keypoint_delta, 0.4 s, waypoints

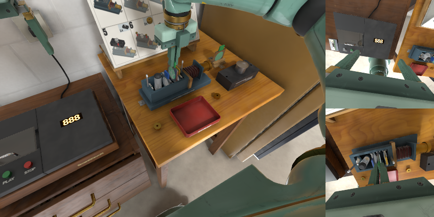R 34 315 417, -1 100 0, 86 1 51, 5. L -301 190 272, 0 100 0, 89 0 45, 110. Base. Camera 455, 0 81 58, 100 0 0

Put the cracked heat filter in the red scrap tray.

R499436497508501503500500498 L500500500500500500500500500
